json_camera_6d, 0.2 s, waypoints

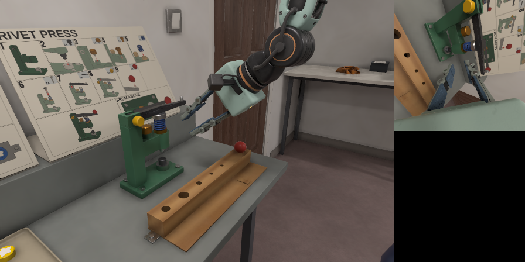R -8 -23 629, -60 43 68, -52 -85 8, 32. Base. Camera 375, -1 -92 -38
{"arm": {"position": [-0.008, -0.023, 0.629], "rotation": [-0.608, 0.308, -0.731, -0.523, -0.849, 0.077], "gripper": 0.032}, "base": [0.000, 0.000, 0.000]}

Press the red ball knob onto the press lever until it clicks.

{"arm": {"position": [0.037, -0.027, 0.658], "rotation": [-0.607, 0.311, -0.732, -0.685, -0.671, 0.283], "gripper": 0.045}, "base": [0.000, 0.000, 0.000]}
